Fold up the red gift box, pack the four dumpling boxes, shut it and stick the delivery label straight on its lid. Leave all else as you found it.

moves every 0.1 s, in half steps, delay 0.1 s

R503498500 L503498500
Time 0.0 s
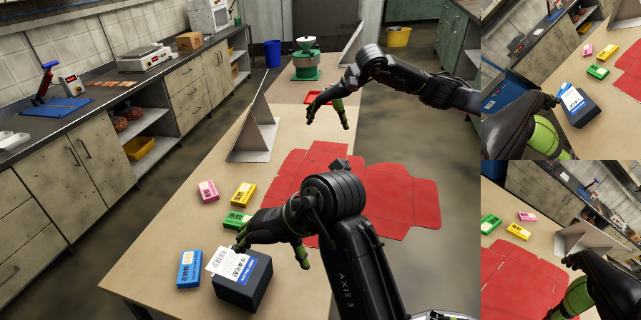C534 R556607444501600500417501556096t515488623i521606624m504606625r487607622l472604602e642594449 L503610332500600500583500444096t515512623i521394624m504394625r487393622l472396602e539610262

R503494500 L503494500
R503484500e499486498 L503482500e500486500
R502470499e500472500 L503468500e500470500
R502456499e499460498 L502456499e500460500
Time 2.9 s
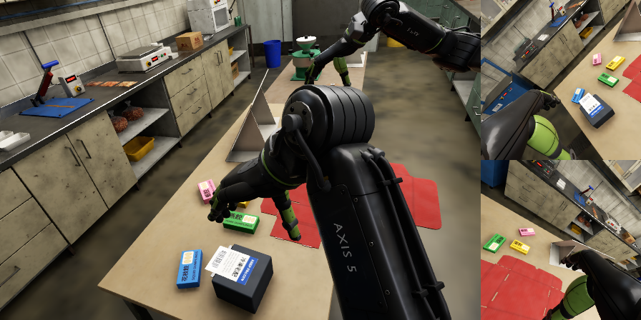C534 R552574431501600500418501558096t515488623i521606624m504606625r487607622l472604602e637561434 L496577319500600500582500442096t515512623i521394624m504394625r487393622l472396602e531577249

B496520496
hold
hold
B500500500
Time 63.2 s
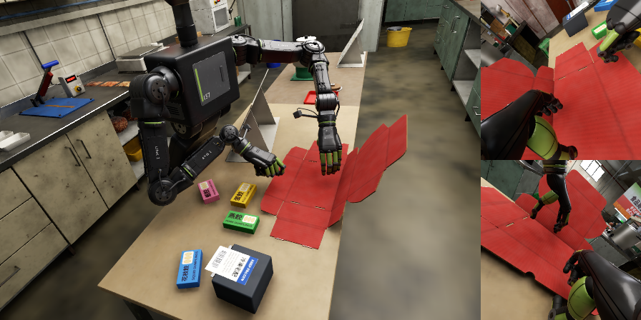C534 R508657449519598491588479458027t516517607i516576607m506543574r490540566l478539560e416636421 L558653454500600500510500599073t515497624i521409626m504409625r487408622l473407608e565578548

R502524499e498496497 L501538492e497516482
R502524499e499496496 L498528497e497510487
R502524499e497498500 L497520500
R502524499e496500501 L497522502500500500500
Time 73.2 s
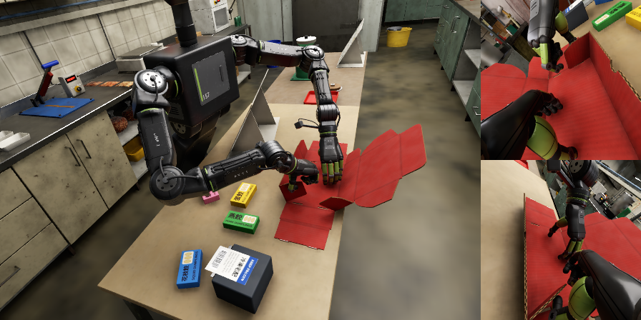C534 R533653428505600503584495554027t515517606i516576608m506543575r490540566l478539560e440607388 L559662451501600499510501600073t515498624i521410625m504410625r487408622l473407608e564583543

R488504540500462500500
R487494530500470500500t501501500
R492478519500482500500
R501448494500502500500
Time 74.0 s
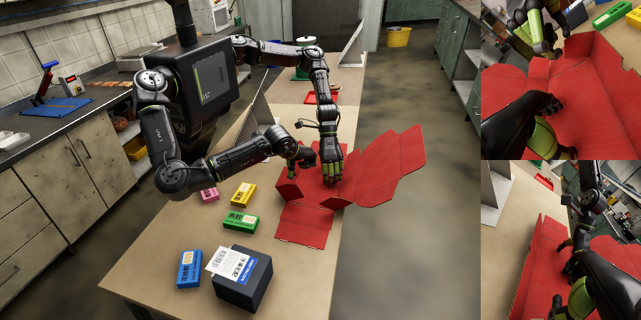C534 R530642430503600503569496572026t517518606i516576608m506543575r490540566l478539560e443602386 L559662451501600499510501600073t515498624i521410625m504410625r487408622l473407608e564583543

R477494391502482499500
R476500393502482499500
R477508394502480499500
R478530406502478499500
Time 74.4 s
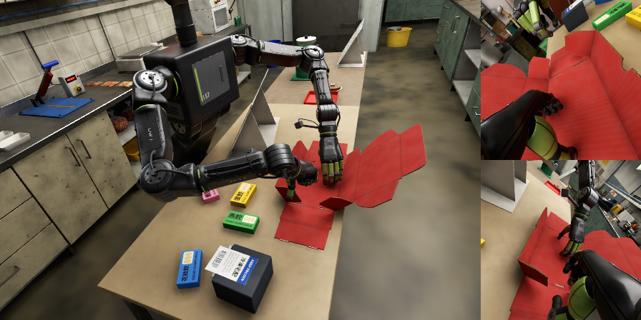C534 R525641406504600505559494581027t517517606i516576608m506543575r490540566l478539560e438598382 L559662451501600499510501600073t515498624i521410625m504410625r487408622l473407608e564583543

R478556419502478499500
R479578433502480499500
R483584448502482499500
R488554471
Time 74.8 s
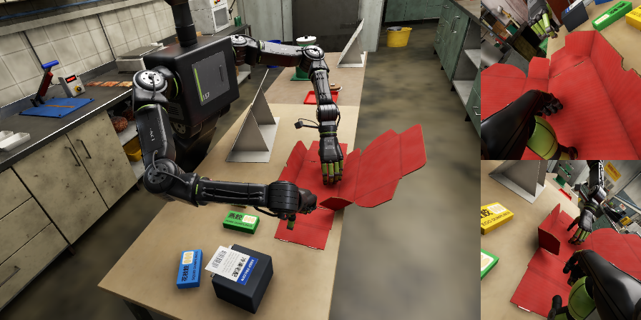C534 R521652388504600508545491589027t517517606i516576608m506543575r490540566l478539560e441599383 L559662451501600499510501600073t515498624i521410625m504410625r487408622l473407608e564583543

R497518492
hold
hold
hold
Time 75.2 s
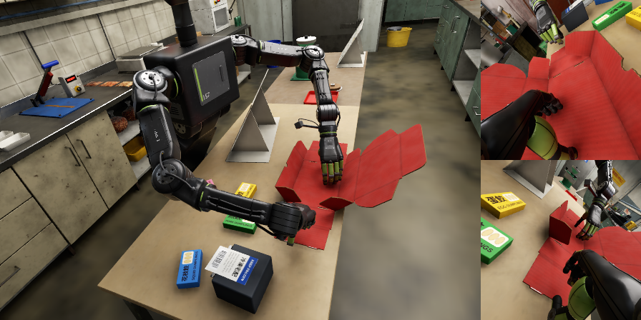C534 R519659384504600509541490591027t517517606i516576608m506543575r490540566l478539560e444600385 L559662451501600499510501600073t515498624i521411625m504410625r487408622l473407608e564583543

hold
R500520497500498500500
R502540496
R503540500
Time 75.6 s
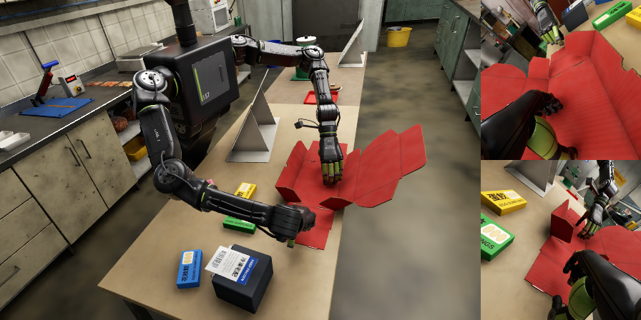C534 R519662383504600508541491591027t517517606i516576608m506543575r490540566l478539560e445601386 L559662451501600499510501600073t515498624i521410625m504410625r487408622l473407608e564583543

R504528502
R502518503
R501512502
R500512503t499500500
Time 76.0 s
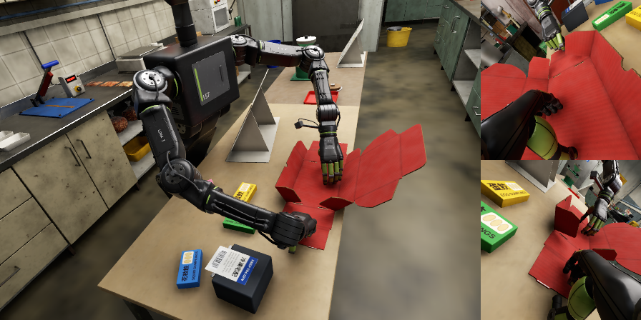C534 R520667383504600508541491591027t517518606i516576608m506543575r490540566l478539560e448603388 L559662451501600499510501600073t515498624i521410625m504410625r487408622l473407608e564583543

hold
hold
R502508509
R504504515e500498497
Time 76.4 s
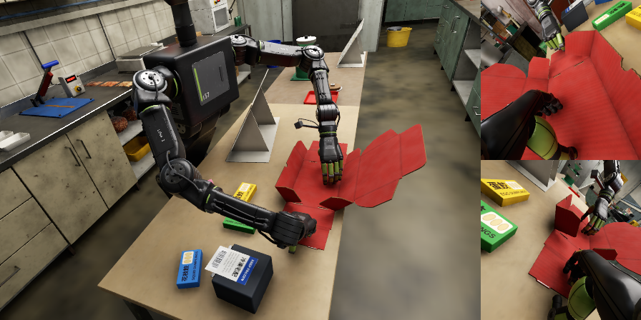C534 R520667383504600507541492591027t517518606i516576608m506543575r490540566l478539560e448603388 L559662451501600499510501600073t515498624i521410625m504410625r487408622l473407608e564583543

R506502518
R506502518
hold
R503502510
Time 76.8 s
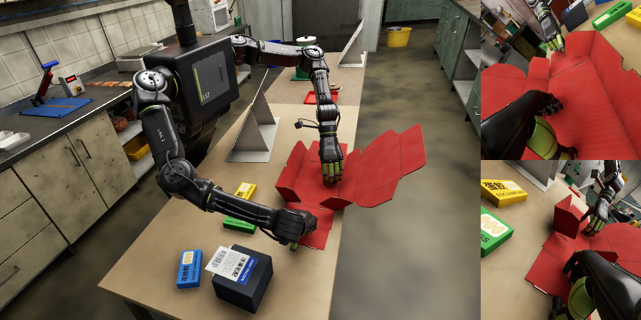C534 R521667386504600507541492591028t516516607i516576608m506543575r490540566l478539560e448602388 L559662451501600499510501600073t515498624i521411625m504410625r487408622l473407608e564583543

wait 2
R505498514500498500500t500502500
R506494518498498501500
R506486518497500502500t500503499
R505478516495500504500t500505498
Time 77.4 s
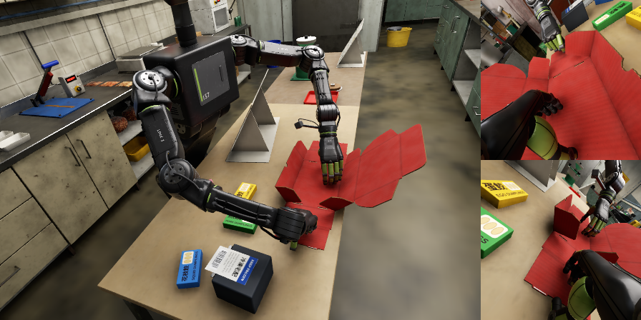C534 R521667386503600506540493591030t516515608i516576608m506543575r490540566l478539560e447602387 L559662451501600498510501600073t515499624i521411625m504411625r487408622l473407608e564583543

R507470520488500504500
R511468524479500509500t500506497
R514466532473498513500
R516468538470498513500t500507496
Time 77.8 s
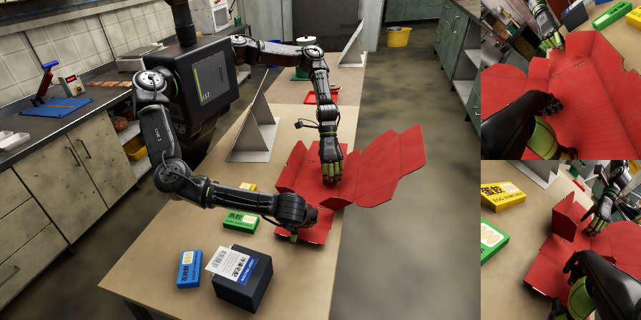C534 R521663387500600499541501591030t516514608i516576608m506543575r490540566l478539560e445600385 L559662451501600498510501599073t515499624i521411625m504411625r487408622l473407608e564583543

R518474539471500512500t499507496
R513478533480500510500t499508496
R504482515503498500500t498508495
R493488490526498491500
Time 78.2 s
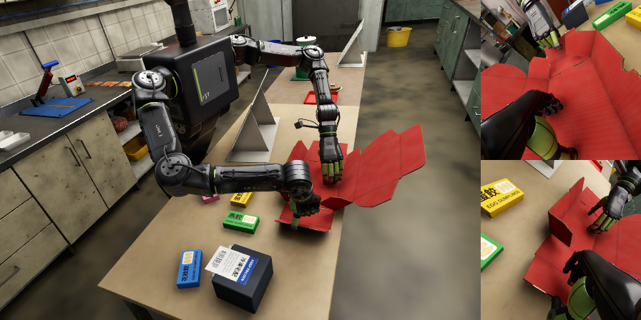C534 R523655390490596476540526588028t517517607i516576608m506543575r490540566l478539560e448595384 L559662451501600498510502600073t515499624i521411625m504411625r487408622l473407608e564583543

R487504473535500486500
R484520462533500485500t499498501
R482544461532500486500t500495503
R485558467526500488500t500494503
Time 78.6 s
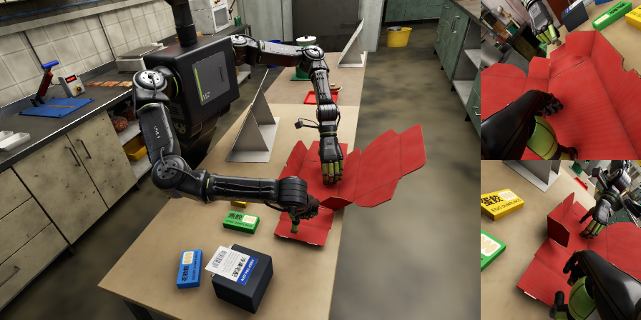C534 R521656387499600497540503591021t516523604i516576608m506543575r490540566l478539560e445598384 L559662451501600499510501600073t515499624i521411625m504411625r487408622l473407608e564583543

R491540482515500493500
R496512495
hold
hold
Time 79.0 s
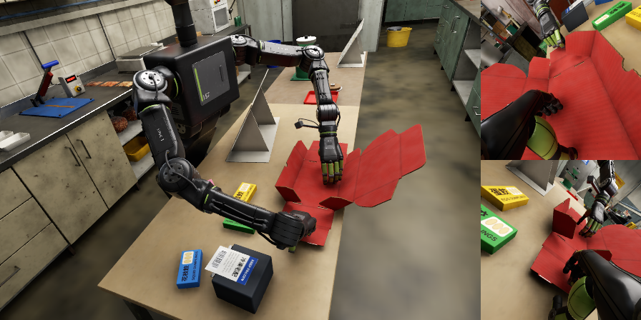C534 R519664382504599510540489591027t516518607i516576608m506543575r490540566l478539560e448601387 L559662451501600498510501599073t515499624i521411625m504411625r487408622l473407608e564582543

R500500500
hold
R502504506502500499500
R504512515
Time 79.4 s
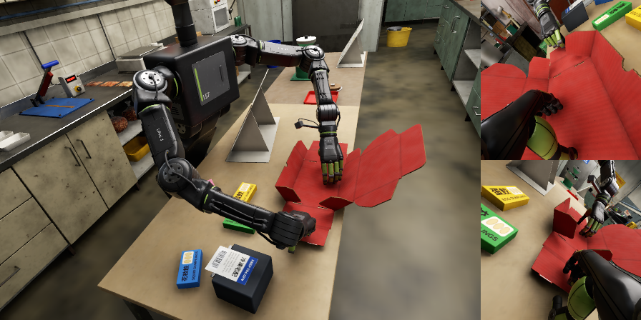C534 R519665382504599510540489591027t516517607i516576608m506543575r490540566l478539560e448601387 L559662451501600498510501599073t515499624i521411625m504411625r487408622l473407608e564582543

R506512521504500499500
R510500523504500499500
R509484521508500497500
R507466520514500492500
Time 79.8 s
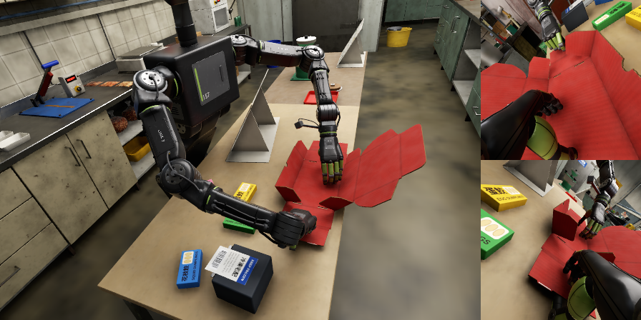C534 R521666387505599513540486591027t516517607i516576608m506543575r490540566l478539560e448603388 L559662451501600498510501599073t515499624i521411625m504411625r487408622l473407608e564582543

R505452516518500491500
R508444517521500491500e494490492
R509440521520500493500t501500500
R511436527517500492500
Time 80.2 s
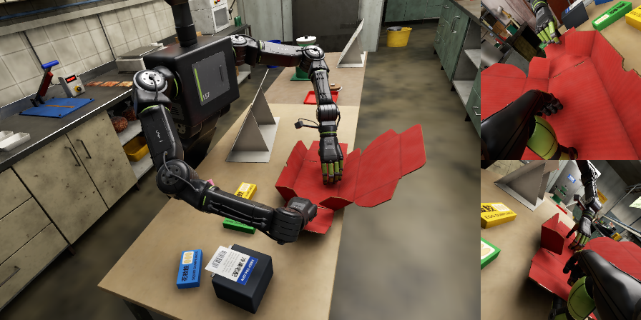C534 R523655391512596526539471587027t516517607i516576608m506543575r490540566l478539560e446602387 L559662451501600498510501599073t515499624i521411625m504411625r487408622l473407608e564583543

R515434533517500492500
R519434541514500495500t500501499
R520436550509500496500
R524444557508500497500
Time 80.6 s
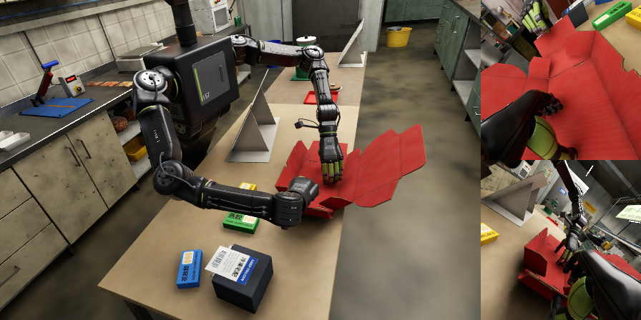C534 R526643398516592536537461584028t517517607i516576608m506543575r490540566l478539560e444601386 L559662451501600498510501599073t515499624i521411625m504411625r487408622l473407608e564583543

R529454564e508496501
R532464571500500500500
R534476575
R534488575496500501500
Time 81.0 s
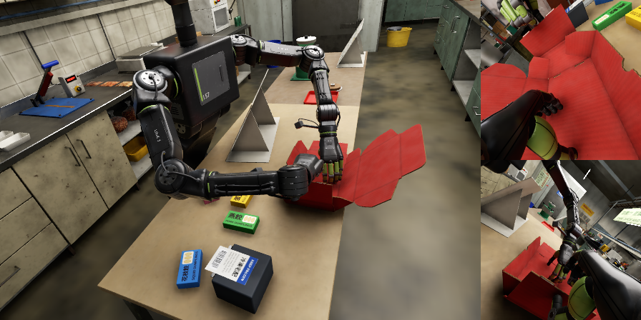C534 R533632413517591538537459583027t516518606i516576608m506543575r490540566l478539560e446601386 L559662451501600498510501599073t515499624i521411625m504411625r487408622l473407608e564582543

R533496573494500502500
R533504573494500502500
R529514568494500502500t499499500
R526520561494500502500e528504517
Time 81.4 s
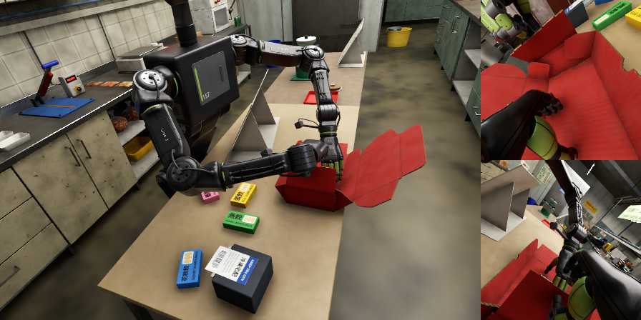C534 R540632429515593534537463585027t516518606i516576608m506543575r490540566l478539560e452602390 L559662451501600498510501599073t515499624i521411625m504411625r487408622l473407608e564582543

R518518544497502502500
R507510520498502501500
hold
R500500500
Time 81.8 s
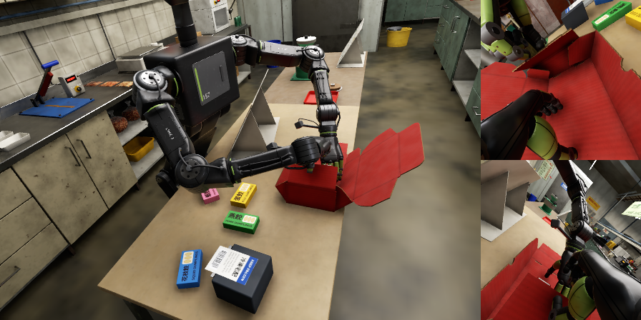C534 R543635436514594532539466586027t515517606i516576608m506543575r490540566l478539560e456603392 L559662451501600498510501599073t515499624i521411625m504411625r487408622l473407608e564583543

R493492485t501500500
R482480461
R474468447498502501500
R475456451497506502500
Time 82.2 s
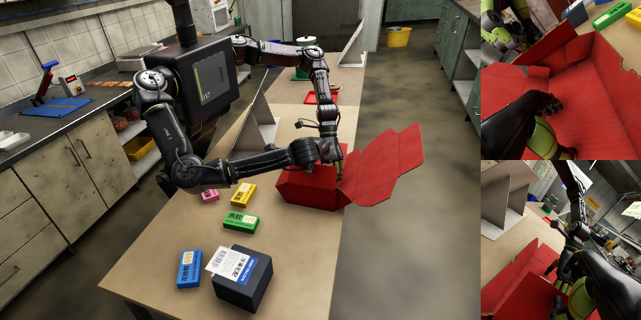C534 R541633432514594531539466586027t516517606i516576608m506543575r490540566l478539560e455602391 L559662451501600498510501599073t515499624i521411625m504411625r487408622l473407608e564583543

R482444463494514502500
R487434477491520504500
R494442489492518503500
R498470497497510502500
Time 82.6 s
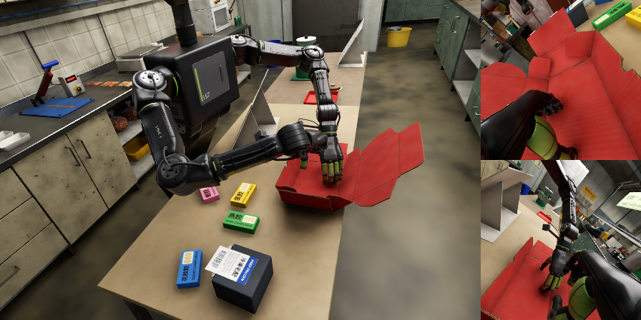C534 R537620423515596525549471582027t516517606i516576608m506543575r490540566l478539560e449597385 L559662451501600498510501599073t515499624i521411625m504411625r487408622l473407608e564583543

hold
hold
hold
hold
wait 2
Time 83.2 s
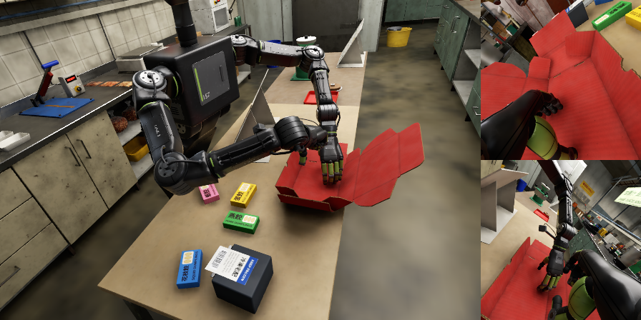C534 R537618423515596524551472581027t516517606i516576608m506543575r490540566l478539560e448595384 L559662451501600498510501599073t515499624i521411625m504411625r487408622l473407608e564583543

hold
R500498503t500500501i500502502
Rt501496508i500508510m500501511r500499505l501500501
Rt502487515i501518516m498512532r499501524l502497513
Rt499476515i503523514m498541547r497526549l499509538
Rt499476509i504517507m498554539r497557550l493541547
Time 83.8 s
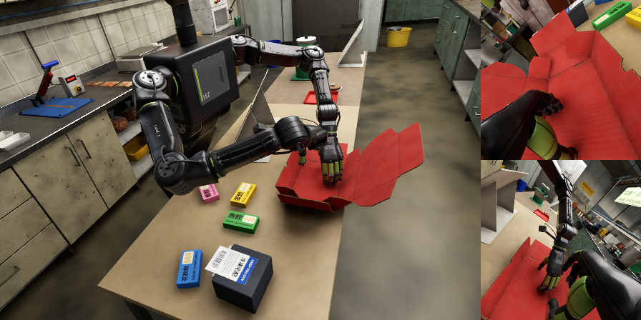C534 R537618423515596524551472581045t518509618i516590622m505548597r490538582l480536568e448595384 L559662451501600498510501599073t515499624i521411625m504411625r487408622l473407608e564583543

Ri504507501m500545518r499558531l491565529
Rt499494500i503504499m500528503r500539507l494556505
Rt499497499m500513499r500520498l499526495
Rl501509496
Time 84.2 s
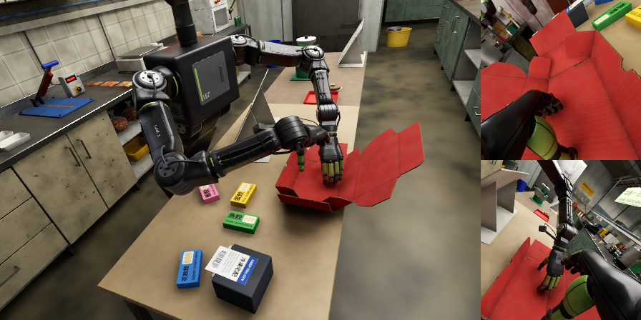C534 R537618423515596524551472581096t516489623i521604625m504602626r488598623l471599605e448595384 L559662451501600498510501599073t515499624i521411625m504411625r487408622l473407608e564583543

Rl500504498
hold
hold
R506510508495504504500t500515502i500487501m500489500r500490500l501491504 L485496514
R512518516490508507500i500485501m500488500r500488500l501491505e513490500 L476468518
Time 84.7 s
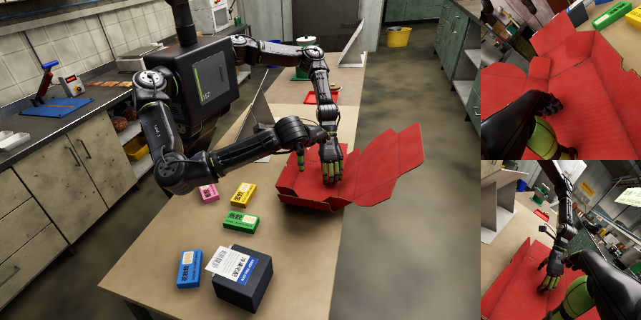C534 R537618423515596524551472581096t515487623i521605624m504606625r487606622l472604602e448595384 L559662451501600498510501599073t515499624i521411625m504411625r487408622l473407608e564583543

R511520522487510510500t500508501m500488500 L477440515t500500501i500499500m501500500
R510518523486512508500t500503500m500495500l500495502 L480426520500498500500t500501500
R510520523488512507500t500502500m500499500r500496500 L489430538497488500500
R511520522489512508500t500511500i500495500m500498500l500498501 L501440557494476499500
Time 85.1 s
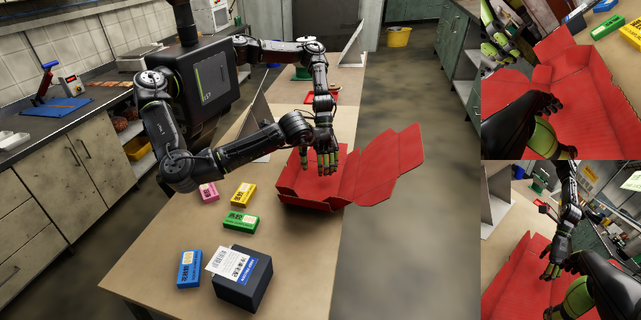C534 R540623427510598515559483579077t515500625i521590625m504593625r487595622l473595607e451593384 L554652455500600500510500600072t515497625i521410625m504410625r487408622l473407608e564578549

R513520520489510508500t500502500i500499500m500499500 L509446568494470499500
R515520519489510508500t500508500i500496500m500496500 L512448571496470501500
R513522520489512508500t500496500i500503500m500499500 L512450571496470501500
R511520517489510508500 L511452567494472499500
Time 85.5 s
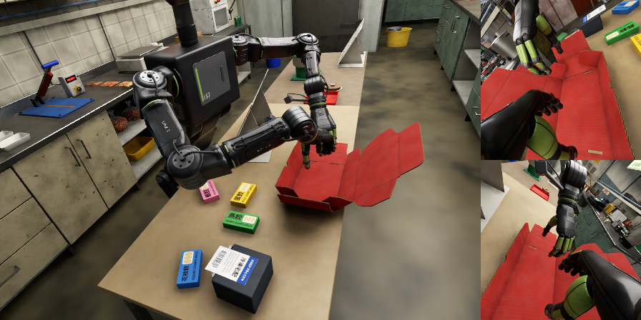C534 R543628431504600506566493575068t515506625i521588625m504591625r487592622l472593608e456592386 L556639468501600496489504599073t515497624i521409625m504409625r487408622l473407608e561573567

R506512511492506503500 L504470542497482500500
hold
hold
L498498497
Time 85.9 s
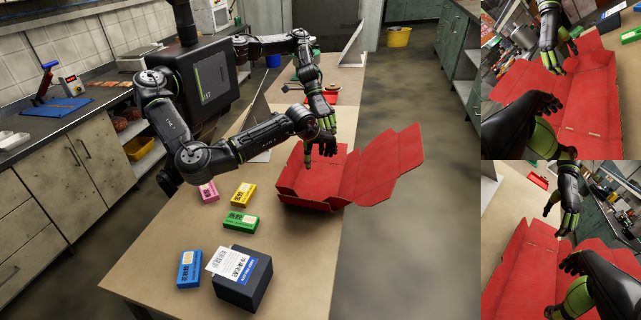C534 R545631433500600500570500572072t515503625i521590625m504591625r487592622l472593608e460592388 L558633478502600493476507597073t515497624i521409625m504409625r487408622l473407608e556571578

hold
hold
R496496501 L497498502
R494496499 L497498502
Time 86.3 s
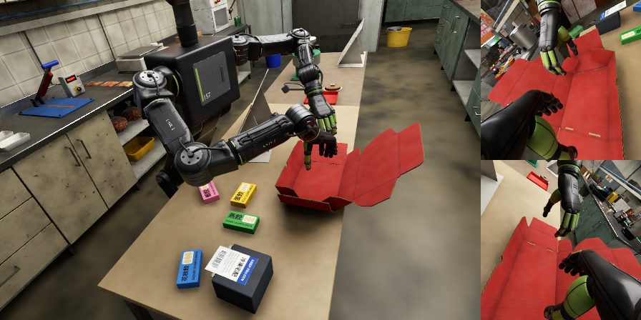C534 R545631433500600500570500572072t515503625i521590625m504591625r487592622l472593608e459592388 L558633477502600494476507597073t515497624i521409625m504409625r487408622l473407608e556570578

L496498501
R496498501
hold
hold
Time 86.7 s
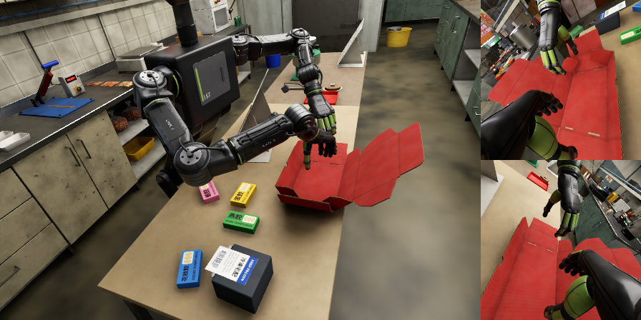C534 R544631433500600500570500572072t515503625i521590625m504591625r487592622l472593608e459592388 L557633478502600494476507597073t515497624i521409625m504409625r487408622l473407608e556570579

Li499499500m500501500
Lt500504500i498495500m500512498r500507499l500501501
Lt500509500i496490500m500532483r501532490l502519503
Lt500513499i495488499m501543461r502549466l506545491
Lt500511498i496491498m502532455r502541450l507552465
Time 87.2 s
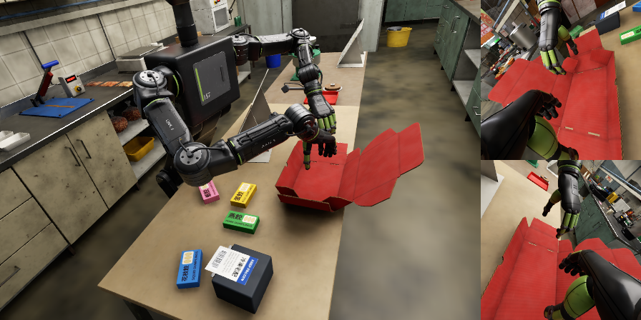C534 R544631433500600500570500572072t515503625i521590625m504591625r487592622l472593608e459592388 L557633478502600494476507597071t515503624i518401625m504433616r488429617l474419611e556570579

Lm502515468r501518459l504532451
Lt500503499r501504480
Lt500501500m500501495r501500496l499497485
Lr501500498l500500498
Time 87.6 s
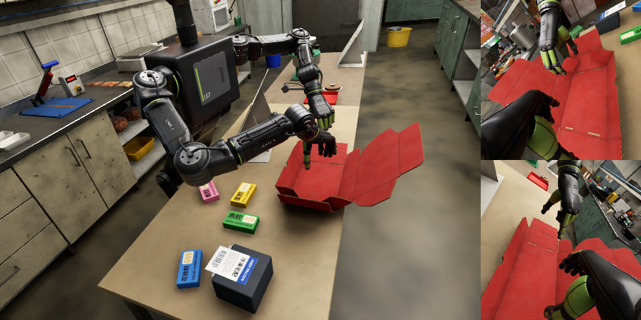C534 R544631433500600500570500572072t515503625i521590625m504591625r487592622l472593608e459592388 L557633478502600494476507597069t515512623i515399625m506457576r490460570l479461563e556570579

Lr500500498l500500498
Lr500500496
Lr500500498
Lr500500498l500500499
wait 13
R497502500 L500500500498498501500t500498501i499500500
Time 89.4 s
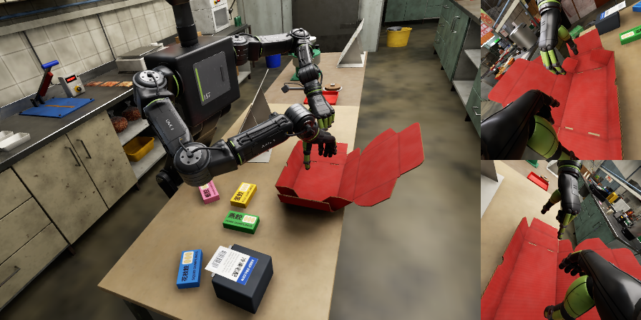C534 R544631433500600500570500572072t515503625i521590625m504591625r487592622l472593608e459592388 L557633478502600494476507597069t515512623i515399625m506457574r490460566l478461560e556570579

R499526498 L518510501498488507500t500485501i499511500
R499550498 L538520504496476511500t500483499i500511500
R500562500 L548524506495470514500i500510497e500502500
R500562503 L548524506495470514500t500492493i500510487
